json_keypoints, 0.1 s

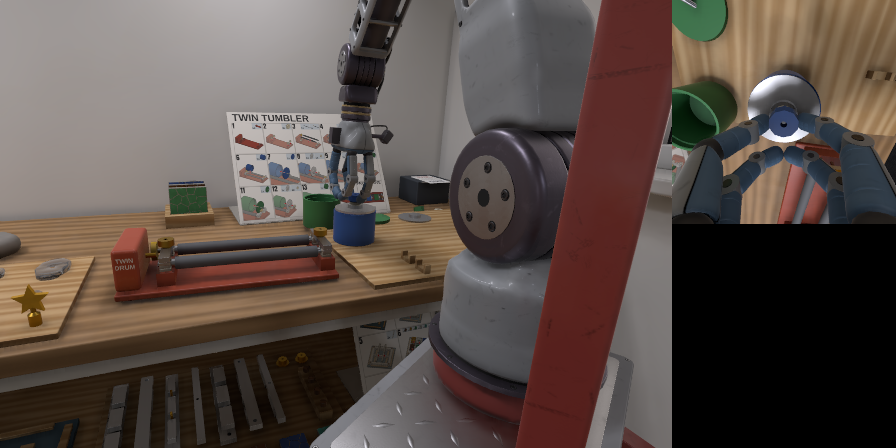R 699 -237 112, 4 5 -100, -92 39 -2, 25, tips 18 -20 147, 18 21 147, -18 7 143, -18 -8 143. Base. Camera 205 420 290, 60 -75 -28, -78 -63 3
{"arm": {"points": [694.3, -243.0, 231.7, 719.7, -246.0, 112.4, 678.7, -228.5, 111.5], "thumb": [18.3, -20.0, 146.7], "index": [18.4, 20.6, 146.8], "middle": [-18.4, 7.3, 142.6], "ring": [-18.4, -8.4, 142.9]}, "base": [0.0, 0.0, 0.000]}

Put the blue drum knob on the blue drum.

{"arm": {"points": [692.9, -243.4, 231.2, 718.9, -243.1, 111.8, 675.4, -229.9, 111.0], "thumb": [18.3, -20.3, 146.6], "index": [18.4, 21.0, 146.8], "middle": [-18.4, 7.9, 142.6], "ring": [-18.4, -9.0, 142.9]}}
